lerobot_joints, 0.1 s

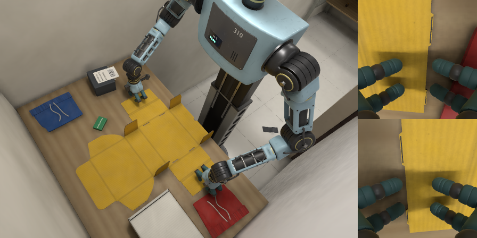R joints -17 33 -17 88 35 -62 -79, 284 -303 2, -1 11 -99, 0 99 11, 32, tips 19 -24 109, 19 24 110, -19 24 110, -19 -24 109. L joints -15 32 -22 90 31 -63 -72, 285 268 2, 0 -11 -99, 0 99 -11, 32, tips 19 24 109, 19 -24 109, -19 -24 109, -19 24 109. Torso joints 923. Base. Camera 693 360 1129, -39 -33 -86, -78 62 12
{"right_j1.pos": -16.6, "right_j2.pos": 33.3, "right_j3.pos": -16.7, "right_j4.pos": 88.4, "right_j5.pos": 34.9, "right_j6.pos": -62.4, "right_j7.pos": -78.6, "right_grip.pos": 29, "right_thumb_x.pos": 18.5, "right_thumb_y.pos": -24.0, "right_thumb_z.pos": 109.3, "right_index_x.pos": 18.6, "right_index_y.pos": 24.1, "right_index_z.pos": 109.7, "right_middle_x.pos": -18.6, "right_middle_y.pos": 24.1, "right_middle_z.pos": 109.7, "right_ring_x.pos": -18.6, "right_ring_y.pos": -23.9, "right_ring_z.pos": 109.4, "left_j1.pos": -15.1, "left_j2.pos": 32.1, "left_j3.pos": -21.7, "left_j4.pos": 90.4, "left_j5.pos": 31.3, "left_j6.pos": -62.9, "left_j7.pos": -72.3, "left_grip.pos": 29, "left_thumb_x.pos": 18.6, "left_thumb_y.pos": 23.8, "left_thumb_z.pos": 109.4, "left_index_x.pos": 18.6, "left_index_y.pos": -24.4, "left_index_z.pos": 109.2, "left_middle_x.pos": -18.6, "left_middle_y.pos": -24.3, "left_middle_z.pos": 109.4, "left_ring_x.pos": -18.6, "left_ring_y.pos": 23.9, "left_ring_z.pos": 109.5, "t1.pos": 922.5, "forward.pos": 0.0, "left.pos": 0.0, "turn_left.pos": 0.0}

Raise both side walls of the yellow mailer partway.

{"right_j1.pos": -16.2, "right_j2.pos": 32.5, "right_j3.pos": -17.2, "right_j4.pos": 87.0, "right_j5.pos": 34.9, "right_j6.pos": -61.2, "right_j7.pos": -79.1, "right_grip.pos": 28, "right_thumb_x.pos": 18.5, "right_thumb_y.pos": -24.0, "right_thumb_z.pos": 109.3, "right_index_x.pos": 18.6, "right_index_y.pos": 23.6, "right_index_z.pos": 109.5, "right_middle_x.pos": -18.6, "right_middle_y.pos": 23.6, "right_middle_z.pos": 109.5, "right_ring_x.pos": -18.6, "right_ring_y.pos": -24.0, "right_ring_z.pos": 109.3, "left_j1.pos": -14.5, "left_j2.pos": 31.3, "left_j3.pos": -22.1, "left_j4.pos": 88.5, "left_j5.pos": 31.7, "left_j6.pos": -61.5, "left_j7.pos": -73.2, "left_grip.pos": 29, "left_thumb_x.pos": 18.6, "left_thumb_y.pos": 23.6, "left_thumb_z.pos": 109.4, "left_index_x.pos": 18.6, "left_index_y.pos": -24.7, "left_index_z.pos": 109.0, "left_middle_x.pos": -18.6, "left_middle_y.pos": -24.6, "left_middle_z.pos": 109.3, "left_ring_x.pos": -18.6, "left_ring_y.pos": 23.6, "left_ring_z.pos": 109.3, "t1.pos": 922.6, "forward.pos": 0.0, "left.pos": 0.0, "turn_left.pos": 0.0}
